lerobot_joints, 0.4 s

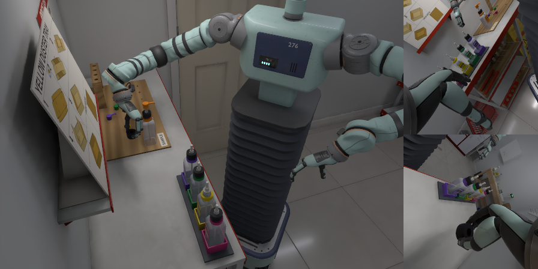R joints 15 60 -3 94 117 -89 -49, 446 -386 201, 30 -6 -95, 20 98 0, 28, tips 13 16 104, 17 57 105, 3 55 105. L joints 66 85 -91 131 79 -30 13, 337 210 182, 0 0 -100, -50 87 0, 81, tips 13 10 103, 18 -89 104, 3 -90 105. Torso joints 400. Base. Camera 1042 192 879, -68 -34 -65, -46 89 1
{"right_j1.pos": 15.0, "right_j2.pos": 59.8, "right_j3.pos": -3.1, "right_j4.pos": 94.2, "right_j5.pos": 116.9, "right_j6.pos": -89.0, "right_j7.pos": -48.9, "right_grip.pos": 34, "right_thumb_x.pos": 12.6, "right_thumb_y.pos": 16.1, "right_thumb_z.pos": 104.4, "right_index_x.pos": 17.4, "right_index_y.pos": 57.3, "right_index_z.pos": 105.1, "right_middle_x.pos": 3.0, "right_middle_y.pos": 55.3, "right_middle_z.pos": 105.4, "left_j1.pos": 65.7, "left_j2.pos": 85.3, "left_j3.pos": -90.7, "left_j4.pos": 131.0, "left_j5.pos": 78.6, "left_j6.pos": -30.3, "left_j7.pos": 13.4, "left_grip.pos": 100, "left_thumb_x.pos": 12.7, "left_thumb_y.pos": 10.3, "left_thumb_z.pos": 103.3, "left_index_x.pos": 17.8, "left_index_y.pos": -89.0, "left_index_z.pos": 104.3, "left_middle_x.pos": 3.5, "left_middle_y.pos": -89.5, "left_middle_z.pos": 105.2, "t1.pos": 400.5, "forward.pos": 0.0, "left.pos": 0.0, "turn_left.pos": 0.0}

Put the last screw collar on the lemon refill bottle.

{"right_j1.pos": 29.7, "right_j2.pos": 53.6, "right_j3.pos": -14.9, "right_j4.pos": 93.0, "right_j5.pos": 116.7, "right_j6.pos": -92.7, "right_j7.pos": -46.1, "right_grip.pos": 16, "right_thumb_x.pos": 13.4, "right_thumb_y.pos": 34.2, "right_thumb_z.pos": 100.4, "right_index_x.pos": 17.0, "right_index_y.pos": 47.7, "right_index_z.pos": 102.3, "right_middle_x.pos": 3.5, "right_middle_y.pos": 47.5, "right_middle_z.pos": 102.5, "left_j1.pos": 65.7, "left_j2.pos": 85.3, "left_j3.pos": -90.7, "left_j4.pos": 131.0, "left_j5.pos": 78.6, "left_j6.pos": -30.3, "left_j7.pos": 13.4, "left_grip.pos": 100, "left_thumb_x.pos": 12.7, "left_thumb_y.pos": 10.3, "left_thumb_z.pos": 103.3, "left_index_x.pos": 17.8, "left_index_y.pos": -89.0, "left_index_z.pos": 104.3, "left_middle_x.pos": 3.5, "left_middle_y.pos": -89.5, "left_middle_z.pos": 105.2, "t1.pos": 400.5, "forward.pos": 0.0, "left.pos": 0.0, "turn_left.pos": 0.0}
